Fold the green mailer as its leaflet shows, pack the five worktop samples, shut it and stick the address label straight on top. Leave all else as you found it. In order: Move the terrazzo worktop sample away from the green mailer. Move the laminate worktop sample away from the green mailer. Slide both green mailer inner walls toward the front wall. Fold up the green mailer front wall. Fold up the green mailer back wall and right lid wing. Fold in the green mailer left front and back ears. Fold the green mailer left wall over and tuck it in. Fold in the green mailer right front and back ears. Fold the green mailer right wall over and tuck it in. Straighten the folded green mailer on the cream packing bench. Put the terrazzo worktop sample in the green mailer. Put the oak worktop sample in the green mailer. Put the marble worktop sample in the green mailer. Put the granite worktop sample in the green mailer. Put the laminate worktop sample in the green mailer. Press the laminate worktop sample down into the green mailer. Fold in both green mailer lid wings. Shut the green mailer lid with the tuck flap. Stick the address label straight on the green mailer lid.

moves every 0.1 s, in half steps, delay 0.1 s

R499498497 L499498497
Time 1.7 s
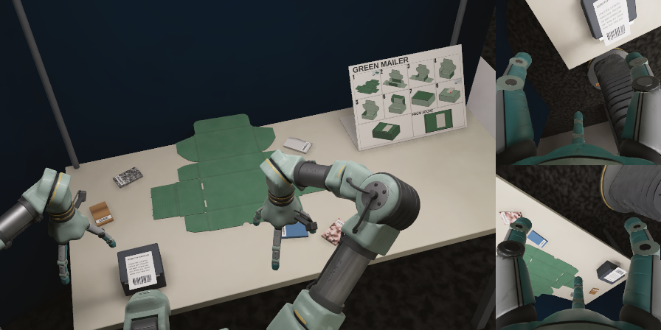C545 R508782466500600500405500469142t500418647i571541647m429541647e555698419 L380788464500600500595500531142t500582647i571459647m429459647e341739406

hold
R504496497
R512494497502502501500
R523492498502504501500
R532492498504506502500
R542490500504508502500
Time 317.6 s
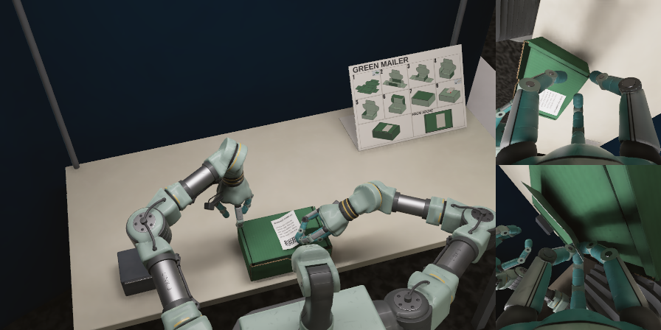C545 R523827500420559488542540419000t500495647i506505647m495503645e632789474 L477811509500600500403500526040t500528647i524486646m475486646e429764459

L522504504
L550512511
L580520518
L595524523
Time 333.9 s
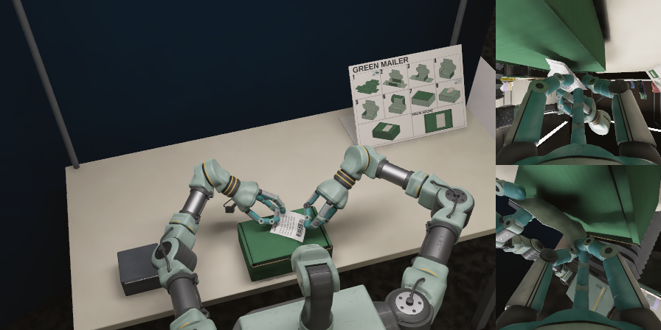C545 R528818505437560451567511427000t500499644i510496645m506508641e617782486 L507823521581557485487542590012t500513646i513492646m488493647e440797462

Lt500496500i496503500m504503500
Lt500496500i496503500m504503500
Lt500496500i496503500m505503500
Lt500495500i495503500m505503500
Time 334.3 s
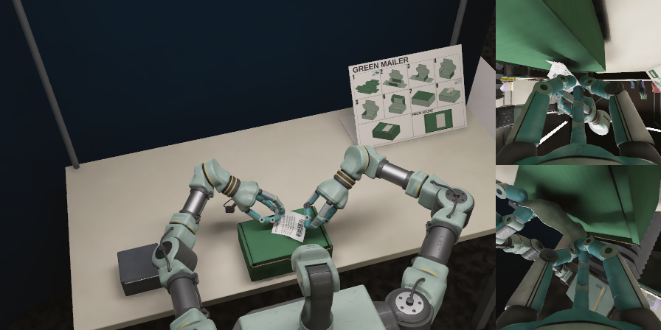C545 R528818505437560451567511427000t500499644i510496645m506508641e617782486 L507823521581557485487542590005t500510647i509494647m491494647e440797462

Lt500494499i495503499m506503499
Lt500497498i498502498m503502498
Lt500488493i486509490m514510490
Lt500479486i475516479m525516478
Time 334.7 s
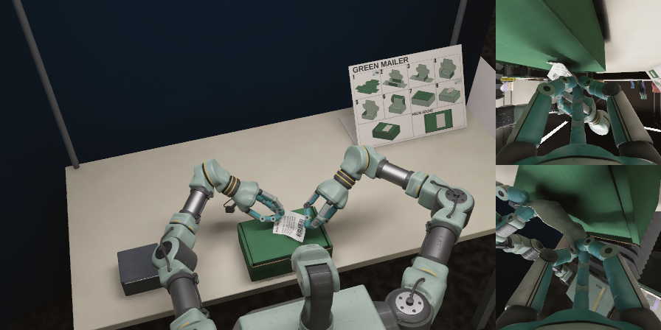C545 R528818505437560451567511427000t500499644i510496645m506508641e617782486 L507823521581557485487542590001t500509647i507494647m494495647e440797462

Lt500472481i469520471m531520470
Rt500511493i480498489m505486493 Lt500474481i470519472
Rt500514491i477497486m508484490 L497498496t500475482
Rt500517489i474496483m511483488
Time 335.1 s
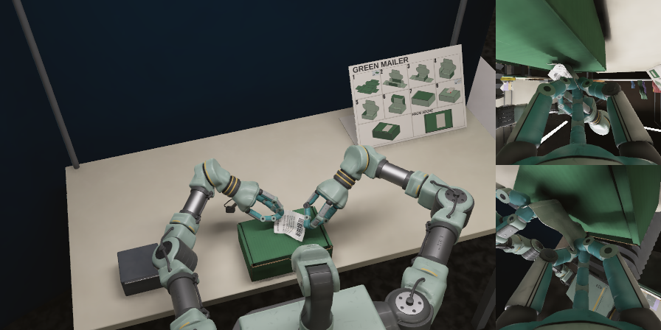C545 R528818505436560451567511427000t500499645i509495644m507507641e617782486 L507823521581556485487542590000t500506646i505495645m495495646e440797462

Rt500519487i472494480m513482485
Rt500521485i469493477m515481482
Rt500521484i469491476m516482481
R500494496t500511490i478496484m507487489
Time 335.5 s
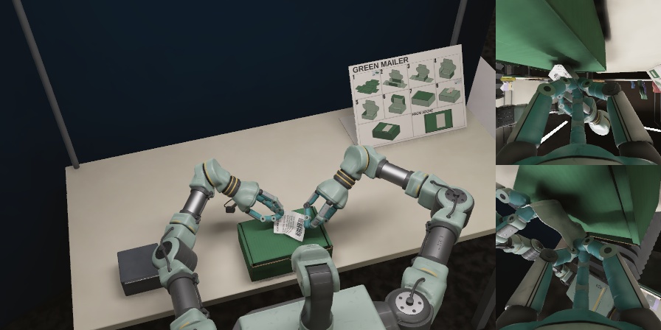C545 R528818505437560451567511427006t500504641i505488640m514507637e617782486 L507823521581557485487542590000t500506646i505495645m495496646e440797462

R502494496t500485502i502512501m483498505 Lm530519472
R503492495t500473505i519523507m465507510
R503490493i520525507m464509512
R507490490t500478506m469510511
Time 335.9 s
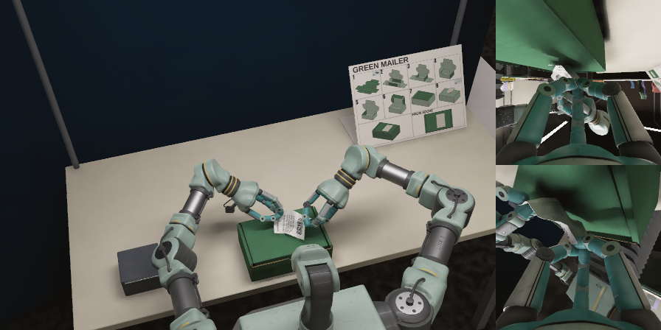C545 R528818505437560451567511427016t500484644i518504645m491510643e618782485 L507823521581557485487542590000t500506645i505496645m495496646e440797462

R512490488t500487502i507510502m485504503
R516490485t500491502i502505501
R518490484t500497499
R519490483t500499499
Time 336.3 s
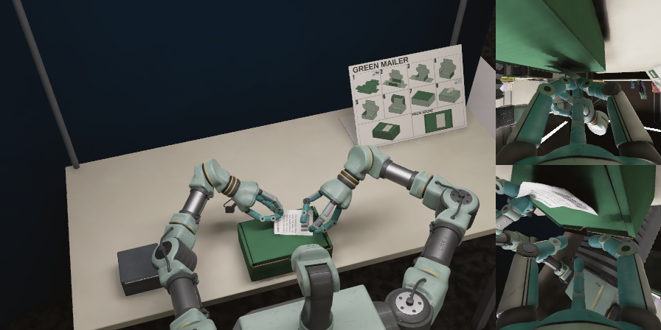C545 R531816503436560451567511427040t500472647i524514647m476514646e620781484 L507823521581557485487542590000t500506645i505496645m495496646e440797462

R519490483t500500499
R517490484
R516490485
R512492488
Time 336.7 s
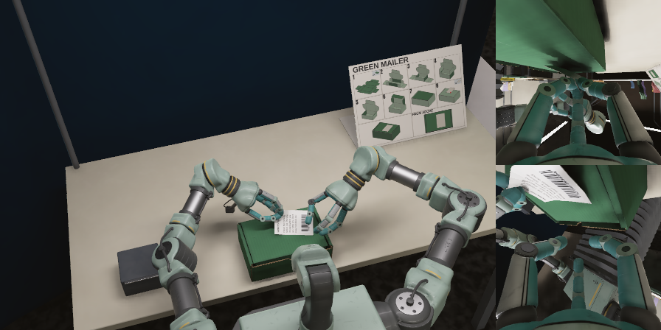C545 R534815501436560451567511427040t500472646i524514647m476514646e624781481 L507823521581557485487542590000t500506645i505496645m495496646e440797462

R506494492
hold
hold
hold
R513474506516488499500
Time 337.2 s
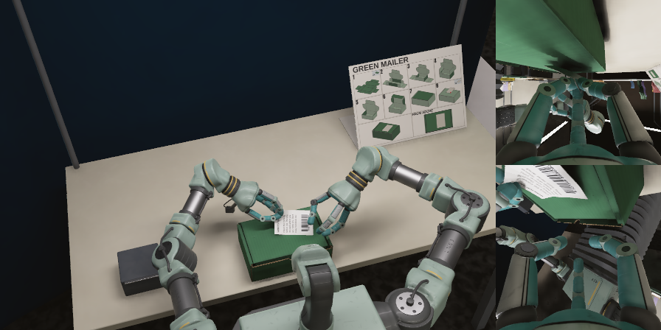C545 R535815500436560451567511427040t500472646i524514647m476514646e625780481 L507823521581557485487542590000t500506645i505496645m495496646e440797462

R528452516531478499500 L498494495
R535432525545466499500 L494482493497500496500
R531430528549460499500 L490468489491498491500
R509436528552454498500 L486458487485498489500
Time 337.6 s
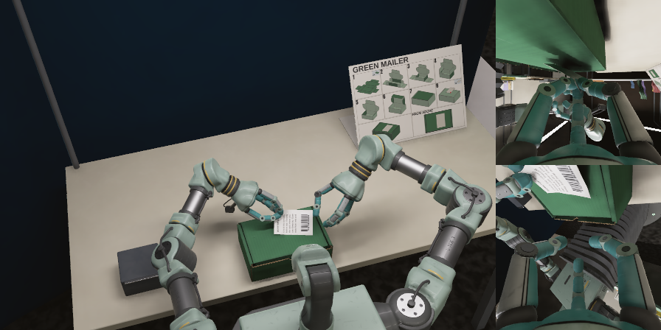C545 R541806504444570455578525443040t500472646i524514647m476514646e624773481 L506821520582555485487544589000t500506645i505496645m495496646e439797461

R485446531550450497500 L483454485483498485500
R466454530549446495500 L480450482477498483500
R457458530547444494500 L476450480473498478500
R455458530545442493500 L477454478471498477500
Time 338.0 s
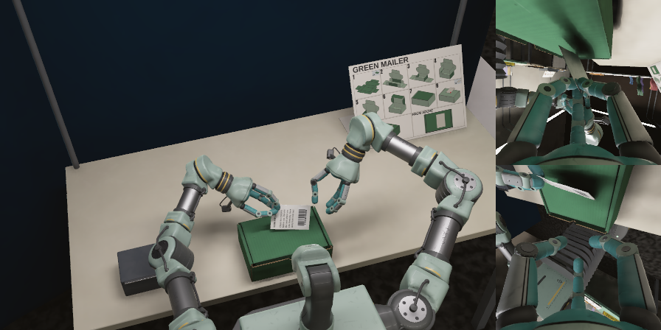C545 R538798510459583463591535478040t500472646i524514647m476514646e614762486 L503813518587544479491556582000t500506645i505496645m495496646e437795461

R455460530542442491500 L479458479473498478500
R455460530540440490500 L486470482481500484500
R456462528536440489500
R459464525532444489500
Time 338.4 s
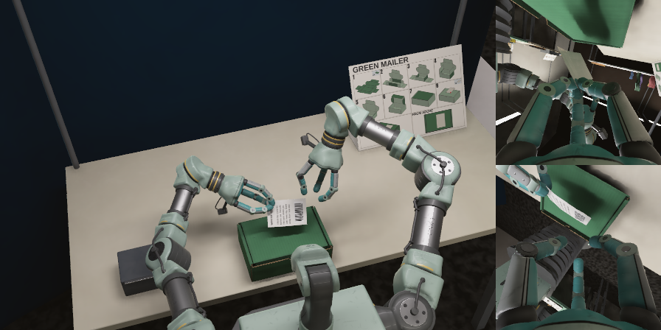C545 R531792516475593472593530520040t500472646i524514647m476514646e600751489 L501807516591533475497567575000t500506645i505496645m495496646e436796461

R466470521526452488500
R477480511517468492500
R489488504
hold
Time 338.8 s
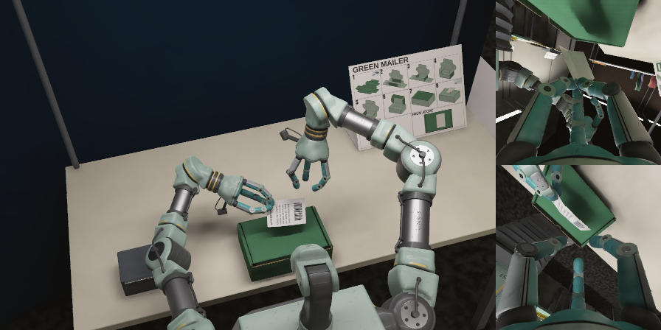C545 R526789519486597479588522543040t500472646i524514647m476514646e590744489 L500807516591532475497567574000t500506645i505496645m495496646e436796461

hold
hold
hold
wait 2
L502498492
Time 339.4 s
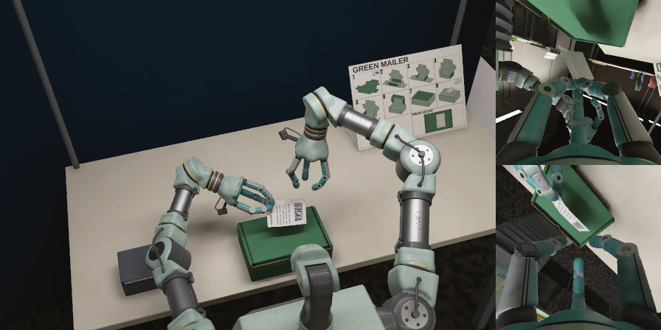C545 R526789519486597479587522543040t500472646i524514647m476514646e590744489 L501807516591532475497567574000t500506645i505496645m495496646e436796461

hold
hold
hold
R503514495503490508500
R503530493505480518500
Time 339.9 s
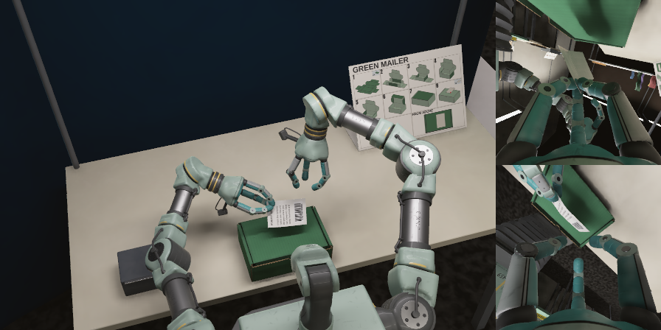C545 R526789519486597479587522543040t500472646i524514647m476514646e591745489 L501807515591532475497567574000t500506645i505496645m495496646e436796460

R506546492505474522500
R504552491505476522500
R497554488503482517500
R491552487502490510500
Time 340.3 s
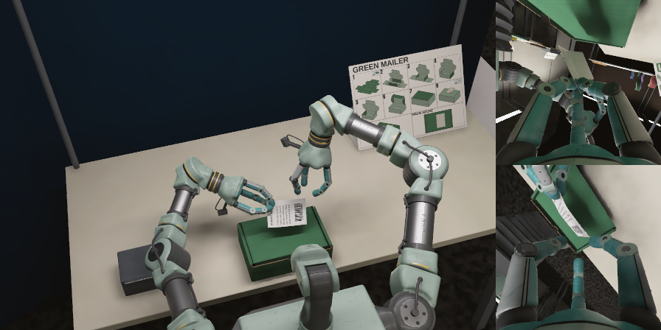C545 R527797519477595480577531556040t500472646i524514647m476514646e598753490 L501807515591532475497567574000t500506645i505496645m495496646e436796460

R488546488
R487540490
R488534492
R490530493
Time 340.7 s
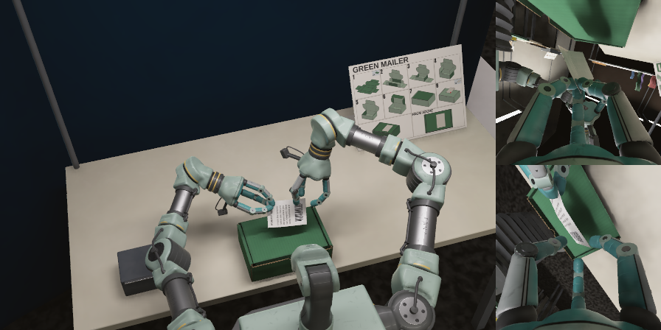C545 R525805517475595479575533558040t500472646i524514647m476514646e599758491 L501807515591532475497567574000t500506645i505496645m495496646e436796460

R493520492
hold
hold
R499498497
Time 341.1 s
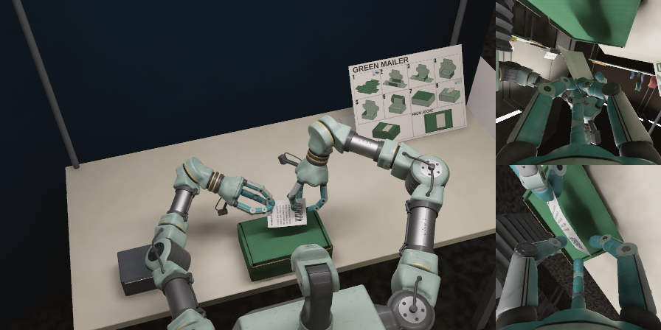C545 R524808516475595479575533558040t500472646i524514647m476514646e599760492 L501807515591532475497567574000t500506645i505496645m495496646e436796460

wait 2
Rt500504500i496498500m503498500
R500500500
Rt500504500i495497500
R497500501t500504500i495497500m503498500
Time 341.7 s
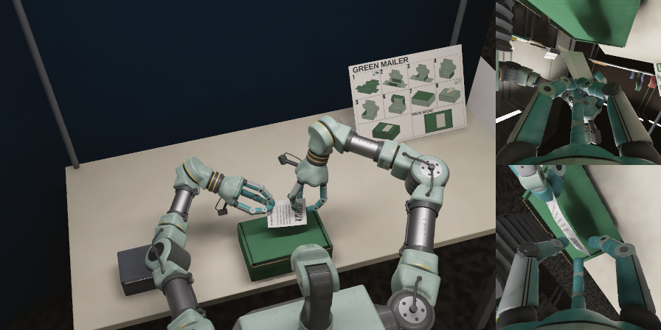C545 R524809517475595479575533558032t500476646i520512647m479512646e599760492 L501807515591532475497567574000t500506645i505496645m495496646e436796460

R497500501t500504501i495497500m503498501
Rt500504501i495497500m503498501
R498500499t500505500i495497500m504498500
R498500499t500506500i495497500m505497500
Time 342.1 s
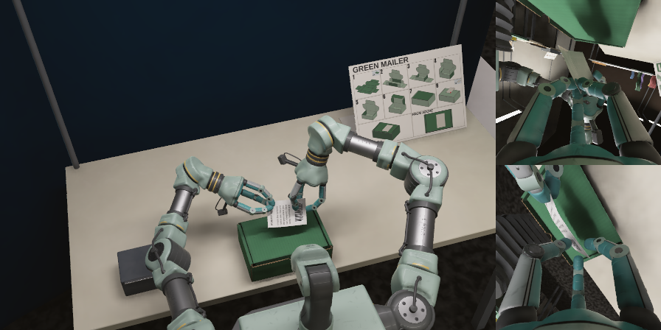C545 R524809517475595479575533558023t500480647i515509647m482511647e598761492 L501807515591532475497567574000t500506645i505496645m495496646e436796460

Rt500506500i495497500m505497500
Rt500505500i495497500m505497500
Rt500506500i495497500m505497500
Rt500506500i495497500m505497500
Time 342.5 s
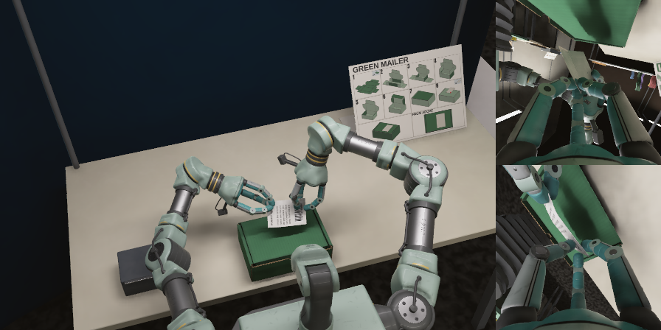C545 R524809517475595479575533558010t500487647i510506647m487507647e598761492 L501807515591532475497567574000t500506645i505496645m495496646e436796460

Rt500506500i495497500m505497500
Ri495497499m505497499
Rt500500499m506497499
Rt500502499i496498498m504498499
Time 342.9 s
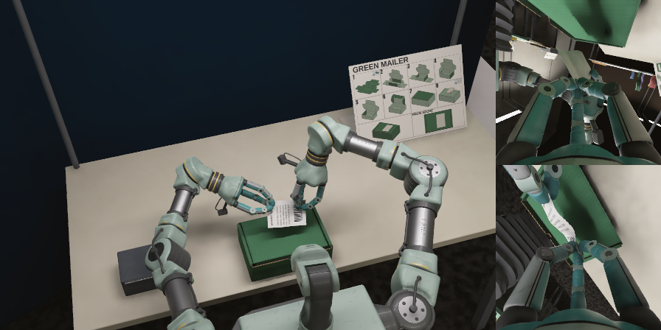C545 R524809517475595479575533558003t500491648i508505648m491504647e598761492 L501807515591532475497567574000t500506646i505496645m495496646e436796460

Rt500513493i484491489m513493492
Rt500522487i473484479m523488482
Rt500521487i473484478
Ri474484479m522488482
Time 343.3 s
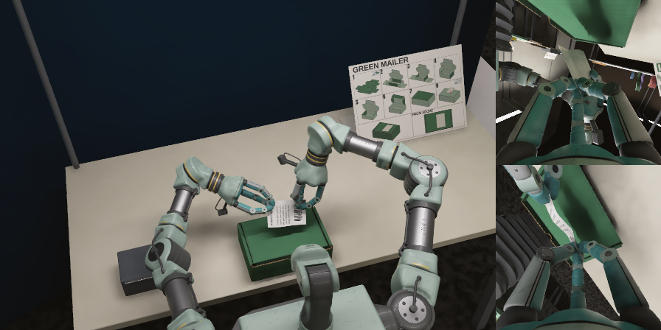C545 R524809517475595479575533558000t500493646i506504647m494502646e598761492 L501807515591532475497567574000t500506646i505496645m495496646e436796460

Lt500487492i484510488m517510488
Ri475485480m522489483 L501494494t500500501i499500500m501500500
L500492491t500501500i501499500m499499500
L501492489t500502500i502499500m498499500e504508497
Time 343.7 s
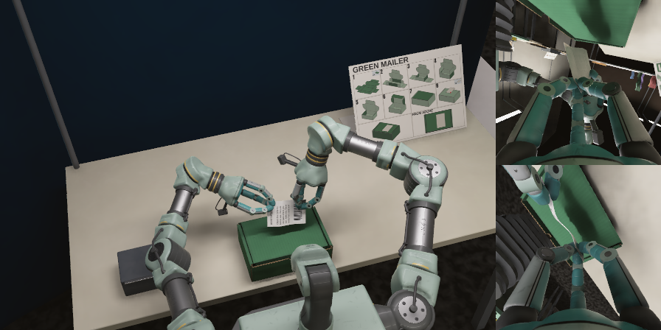C545 R524809517475595479575533558000t500494646i506504647m494502645e598761492 L501807515591532475497567574000t500508647i506495646m493495647e436796460

Ri475484480 L498494490t500503499i503499499m497499499
L491494491t500508500i507497500m493496500
L484494492t500519500i514493501m486492500
L478494494t500521499i513493501
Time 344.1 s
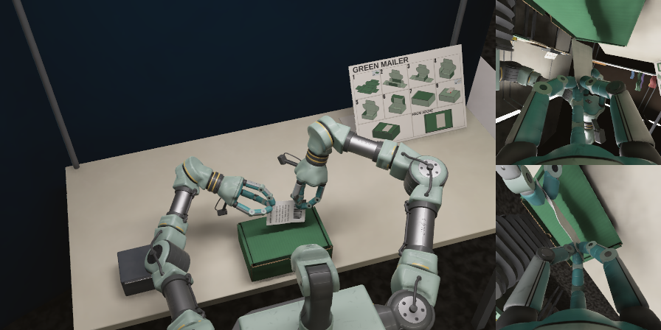C545 R524809517475595479575533558000t500494646i506504647m494502645e598761492 L500806514591532475497567574016t500517647i512492646m487492646e435797460

L476494495t500517498m490495500
L476494495t500507499i505498500
L478494494t500497501
L478494494t500494501
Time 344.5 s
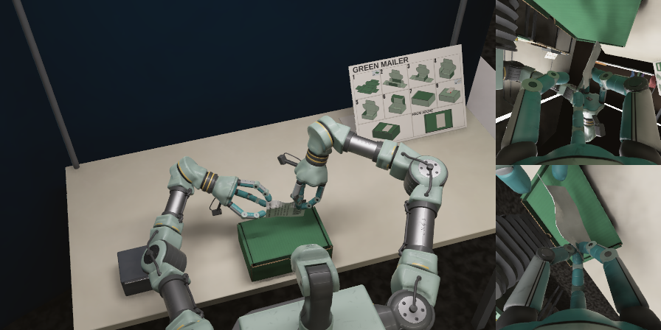C545 R524809517475595479575533558000t500494646i506504647m494502645e598761492 L496806514591532475497567574039t500530646i522487646m477487646e433796459

L478494494t500494501
L478494494
L483494494
L489496495
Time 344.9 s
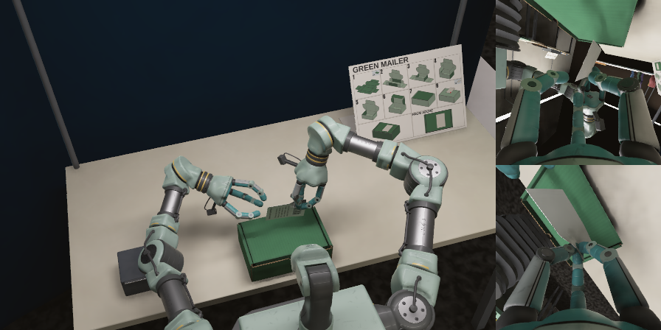C545 R524809517475595479575533558000t500494646i506504647m494502645e598761492 L492805514591532475497567574036t500526647i522487646m477487646e431795459

hold
hold
hold
L478484500
L457472506499498502500
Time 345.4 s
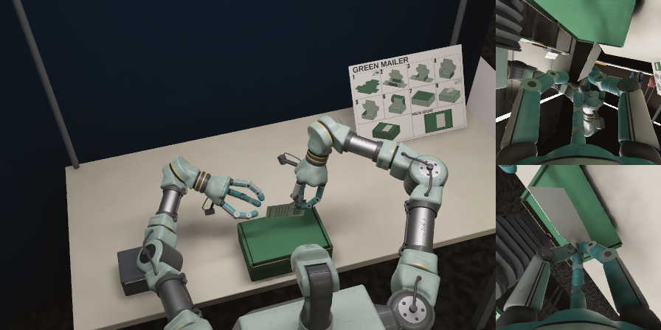C545 R524809517475595479575533558000t500494646i506504647m494502645e598761492 L491805514591532475497567574036t500526647i522487646m477487646e431794459

L444468507497496512500
L451474501495496520500
L469482496496496518500
hold
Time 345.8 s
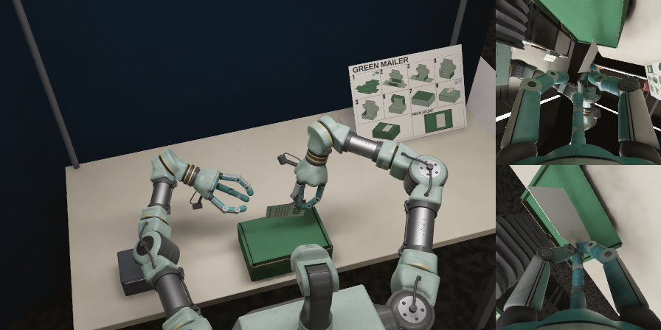C545 R524809517475595479575533558000t500494646i506504647m494502645e598761492 L482800516589539476490568573036t500526647i522487646m477487646e430786459

hold
hold
hold
L501496494
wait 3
R499488493497512505500 L500498491497496516500
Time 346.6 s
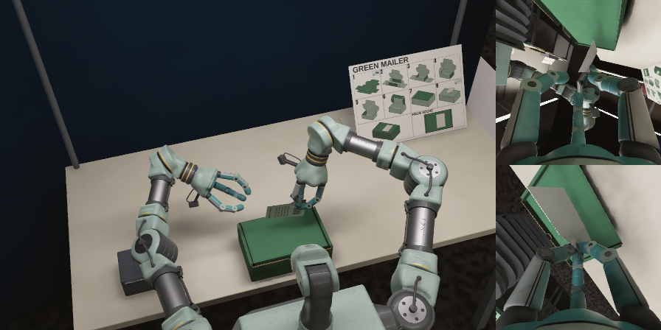C545 R524809517475595479575533558000t500494646i506504647m494502645e598761492 L482800516588540476488568572036t500526647i522487646m477487646e429785459

R498480486494526508500 L497500488493492530500
R498474481490536511500 L495500482490488540500
R499474479488540512500 L495500482491488542500
R498474481488540512500 L494500484491486542500
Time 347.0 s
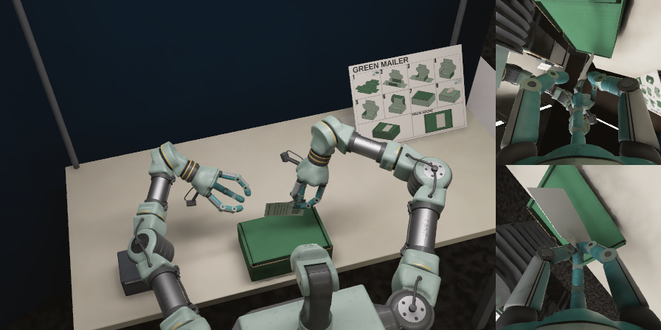C545 R523807516468592480581538545000t500494646i506504647m494502645e603762491 L481801515582553478474568569036t500526647i522487646m477487646e426782458

R498476481485538513500 L493500486491484542500
R496480480485538513500 L493502486493482543500
R496484480483538512500 L493502486494482541500
R496490480483538512500 L493502486496482542500
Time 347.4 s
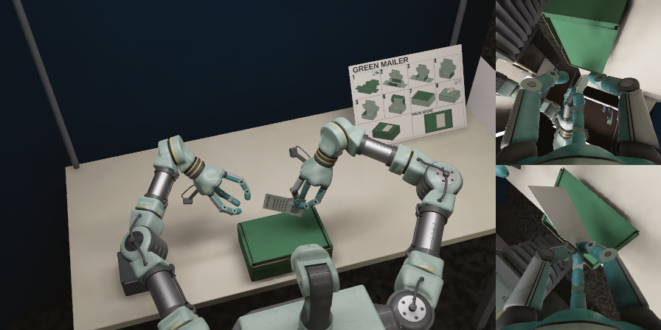C545 R522803513456588481585547522000t500494646i506504647m494502645e609766489 L479802513567572482451561562036t500526647i522487646m477487646e423777457

R496494480481536513500 L493502486496482542500
R498496481480536515500 L493502486496480540500
R498498481478536514500e527522489 L495502487498480541500
R496498480478534514500e531522486 L495502487499478539500
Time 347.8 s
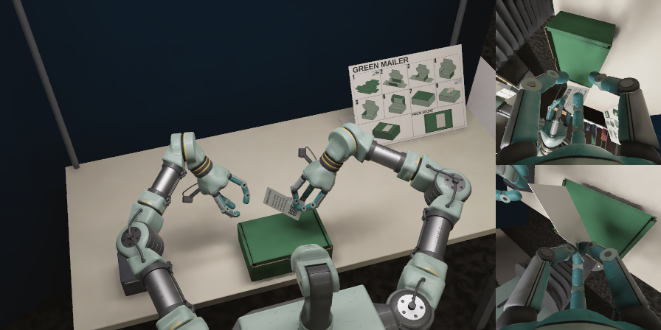C545 R521802510446582483584555497000t500494646i506504647m494502645e614770487 L478803511550586487431548554036t500526647i522487646m477487646e423772456

R496498480476534513500e526524488 L495502487501478540500
R496498480476534513500 L493502486501476540500
R496498480476532513500 L493502486504476539500
R496498480476532513500 L493502486504476539500
